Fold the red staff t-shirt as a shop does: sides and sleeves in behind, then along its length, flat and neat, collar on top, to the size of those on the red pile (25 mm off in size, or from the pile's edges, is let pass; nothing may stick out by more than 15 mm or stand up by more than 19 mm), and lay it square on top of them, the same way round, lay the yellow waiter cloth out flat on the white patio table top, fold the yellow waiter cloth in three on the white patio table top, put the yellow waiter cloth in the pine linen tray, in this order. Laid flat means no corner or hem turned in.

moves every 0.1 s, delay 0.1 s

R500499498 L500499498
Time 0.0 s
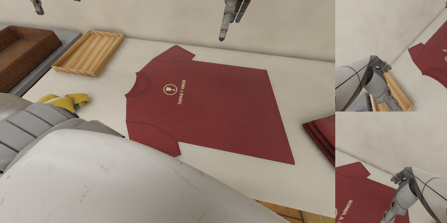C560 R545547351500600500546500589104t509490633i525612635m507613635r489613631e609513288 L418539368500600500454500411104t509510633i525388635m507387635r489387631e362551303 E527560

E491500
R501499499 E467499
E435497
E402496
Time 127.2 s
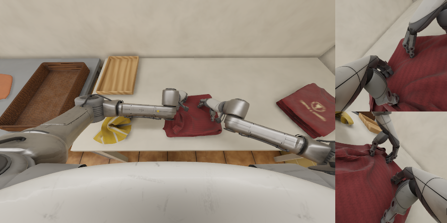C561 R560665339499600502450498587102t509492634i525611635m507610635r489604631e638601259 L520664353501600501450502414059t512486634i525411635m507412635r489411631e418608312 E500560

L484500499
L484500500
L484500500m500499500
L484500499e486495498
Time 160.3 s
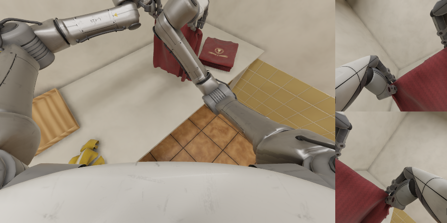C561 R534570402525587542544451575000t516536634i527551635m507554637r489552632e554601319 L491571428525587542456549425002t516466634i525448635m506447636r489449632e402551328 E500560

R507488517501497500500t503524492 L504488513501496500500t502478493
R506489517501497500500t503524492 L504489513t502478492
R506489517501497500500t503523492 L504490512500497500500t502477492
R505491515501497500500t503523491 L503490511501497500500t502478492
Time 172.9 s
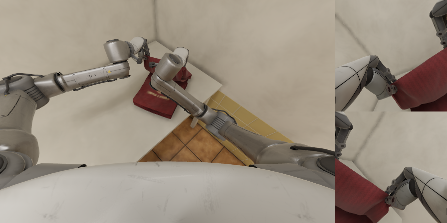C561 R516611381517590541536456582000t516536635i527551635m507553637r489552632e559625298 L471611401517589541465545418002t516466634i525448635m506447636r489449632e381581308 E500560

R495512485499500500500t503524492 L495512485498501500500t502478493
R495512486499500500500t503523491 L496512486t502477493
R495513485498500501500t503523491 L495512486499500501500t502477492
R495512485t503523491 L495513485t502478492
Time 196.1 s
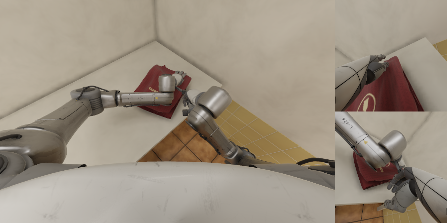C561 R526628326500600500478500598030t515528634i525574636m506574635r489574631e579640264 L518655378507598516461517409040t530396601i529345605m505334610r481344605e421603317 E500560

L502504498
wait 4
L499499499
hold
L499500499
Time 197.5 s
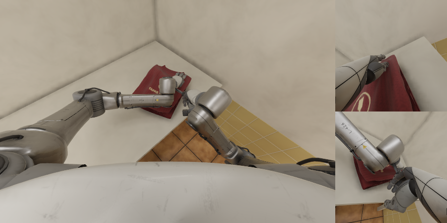C561 R526628326500600500478500598030t515528634i525574636m506574635r489574631e579640263 L518657378507598516461517409040t530396601i529345605m505334610r481344605e421604316 E500560

L500505499
Rm500499500 L500504499
L500504499
L499504500
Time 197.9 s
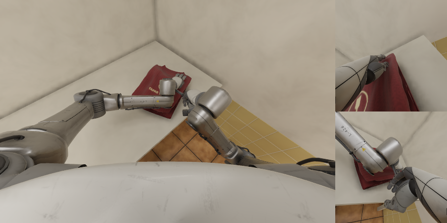C561 R526628326500600500478500598030t515528634i525574636m506574635r489574631e579640264 L519659378507598516461518409039t531395601i529345605m505334610r481344605e422605316 E500560

L499504500
L500504499
L500504499
L500503499
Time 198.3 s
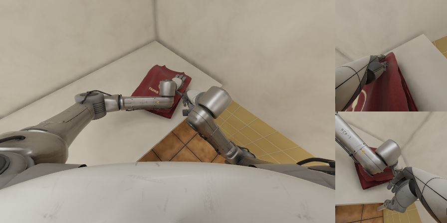C561 R526628326500600500478500598030t515528634i525574636m506573635r489574631e579640264 L519661378507598516461518410038t531394599i529345605m505334610r481344605e422606315 E500560

Lt499502502
L499501499t499503503
hold
Lt499504504
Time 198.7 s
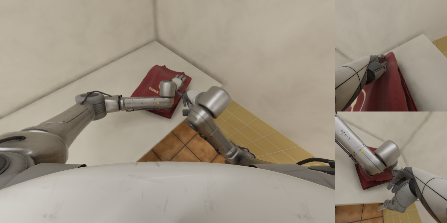C561 R526628326500600500478500598030t515528634i525574636m506573635r489574631e579640264 L519661378508598517461518410038t531394599i529345605m505334610r481344605e422607315 E500560

Lt499504505
R502499499e495502495
R506500500501500500500e489505487
R513501501502501501500e477510476 Lt499504505
R520502501503502501500e463512467
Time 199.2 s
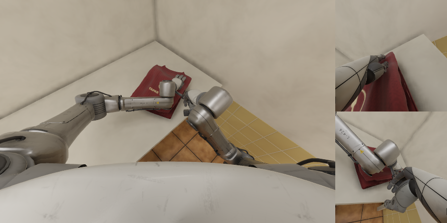C561 R528629326500600501478499598030t515528634i525574636m506573635r489574631e574643258 L519661378508598517461518410039t531395600i529345605m505334610r481344605e422607315 E500560

R526501503503502500500e457510467
R530501506504502500500e458505475
R532501509504503500500e470502484 Lt499504505
R532501510504503500500e490501494
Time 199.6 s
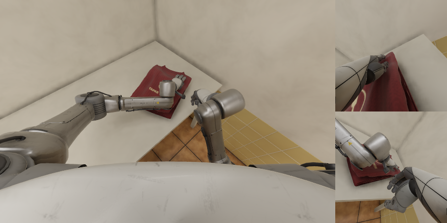C561 R540630329498600505481494598030t515528634i525574636m506573635r489574631e557645247 L519661378508598517461518410039t531395600i529345605m505334610r481344605e422607315 E500560

R531500511505503499500e518500499 Lt499505506
R531499513505503499500e541499501
R531499514504502500500e553496501
R529499514504502501500e546494500
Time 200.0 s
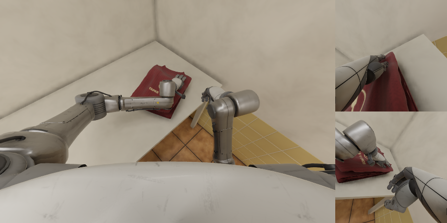C561 R554630335498599511485489598030t515528634i525574636m506573635r489574631e572645246 L519661378508598517461518410039t531395600i529345605m505334610r481344605e422607315 E500560

R526499514504502501500e529496500 Lt499506506
R522499514504502500500
R515499510503502500500
R509499506502501500500
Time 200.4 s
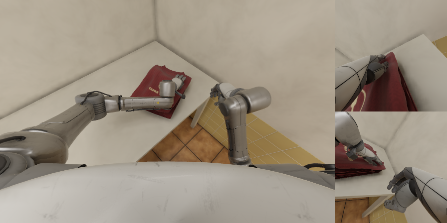C561 R564630341498599516488484598030t515528634i525574636m506573635r489574631e580643247 L518661378508598517461518410040t530395600i529345605m505334610r481344605e422607315 E500560

R504499503
hold
hold
hold
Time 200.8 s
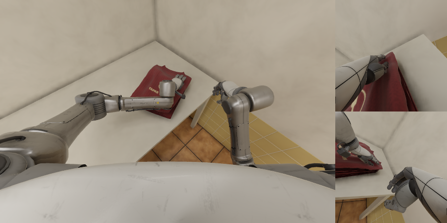C561 R566630343498598517488483598030t515528634i525574636m506573635r489574631e581643247 L519661378508598517461518410040t530396601i529345605m505334610r481344605e422607315 E500560

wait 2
R498500499 Lt499504504
Lt499503503
Lt500501502
Lt500500501
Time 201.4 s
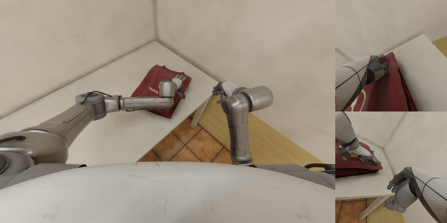C561 R566630343498598517488483598030t515528634i525574636m506573635r489574631e581643247 L518661378508598517461518410040t531395600i529345605m505334610r481344605e422607315 E500560

Lt500499500
Lt500500499
L500502499t500500499
L500502499
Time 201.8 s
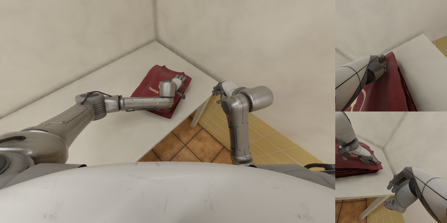C561 R566630343498598517488483598030t515528634i525574636m506573635r489574631e581643247 L518662378508598516461518410037t531393597i529345605m505334610r481344605e422607315 E500560

L499502499t500500501
L499502499t500500501
L500502499
L500503499
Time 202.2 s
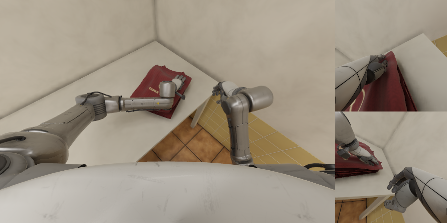C561 R566630343498598517488483598030t515528634i525574636m506573635r489574631e581643247 L518662378508598517461518410036t532392596i529345605m505334609r481344605e422607314 E500560

L499503500m500501501
L497503501
L496503501i500501500
L495503502499500501500m500502502r499500501
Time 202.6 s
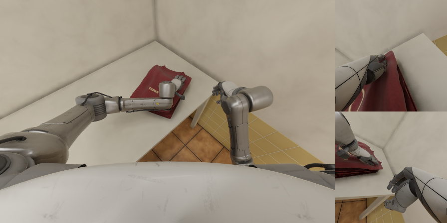C561 R566630343498598517488483598030t515528634i525574636m506573635r489574631e581643247 L518663378508598517461519410036t532391594i529345604m505333609r481343604e422608314 E500560

L494503502
L493503502i500501501
L493503502m498502503
L494503502m498503503r500501501
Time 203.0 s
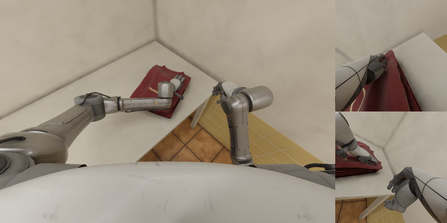C561 R566630343498598517488483598030t515528634i525574636m506573635r489574631e580643247 L516663379508598518460519410035t532390593i530345603m506333608r481343605e420608314 E500560

L495503501
L496504500i499502502m498504504
L497504500r500501501
Lt499504505m497504504
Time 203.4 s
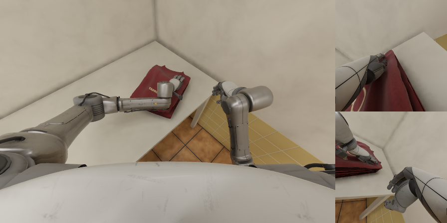C561 R566630343498598517488483598030t515528634i525574636m506573635r489574631e580643247 L516663380508598518460520410034t532390593i530345604m505334609r481343605e420608314 E500560

Li499502502m497504505
Li499501503
Lt499503505
Lt499502504i498502503r499501502
hold
Lm498505505
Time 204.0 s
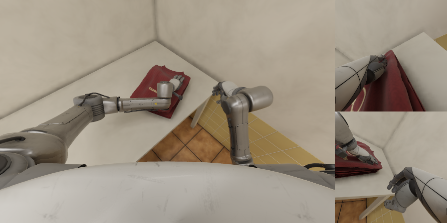C561 R566630343498598517488483598030t515528634i525574636m506573635r489574631e580643247 L516663380508598518460520411034t532390593i529345605m505334609r481343605e420608314 E500560

Lt499504505i499502502
Lt499504506r500501500
L496505500t499504506i499502501
L494505501i499502500r500501499
L493505501t499505506r500501500
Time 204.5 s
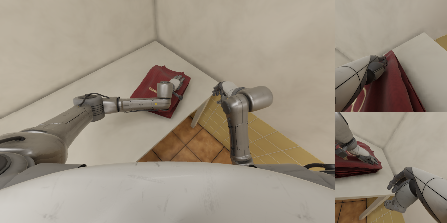C561 R566630343498598517488483598030t515528634i525574636m506573635r489574631e580643247 L516663380508598519460521411033t532390594i529347607m504335611r481345608e420608314 E500560

L493505501i498500497m498503504r500500497
L493504501t498506507i499499497m498503504r500499497
L493504502i499499498
L493504502t498506508i499500500r500501502
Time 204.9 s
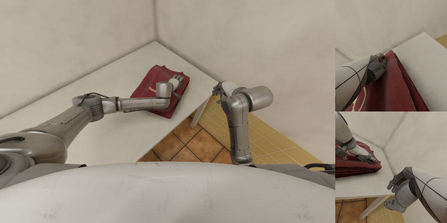C561 R566630343498598517488483598030t515528634i525574636m506573635r489574631e580643247 L514663380508598519460520411035t532391593i528345602m505334610r481344604e419608314 E500560

Li499500500r500502503
L495504501t499505507i500500501r500502503
Li500500502r500500501
Lt499504506i500501503
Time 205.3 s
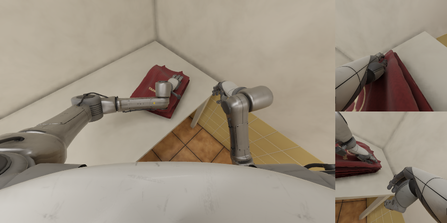C561 R566630343498598517488483598030t515528634i525574636m506573635r489574631e580643247 L513663381508598518460520411035t532391593i528344602m505334610r481345605e418607314 E500560

Li500502504r500499500
hold
Lt499503505i500502503m498505505
hold
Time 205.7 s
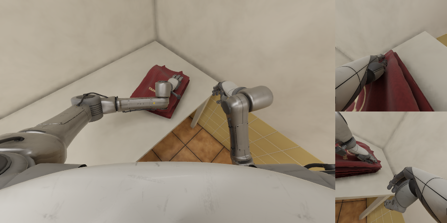C561 R566630343498598517488483598030t515528634i525574636m506573635r489574631e580643247 L513663381508598519460520411035t532390593i529345604m505334610r481343605e418607314 E500560

Li500502502m497505505
L499497500498499501500t499502504
L498492501495498502500i500502502
L496487499494497502500t499503504i500502501
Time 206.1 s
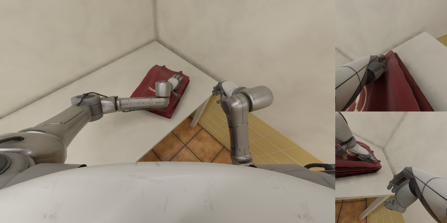C561 R566630343498598517488483598030t515528634i525574636m506573635r489574631e581643247 L513662381507598517460518410033t532391595i529346606m503336612r481343605e419606314 E500560

L495480494
L493479484t499503503i500499499m500500501
L489484471t499502503i500498498m502497497e481497496
L485492463t499502503m502496496e478502490
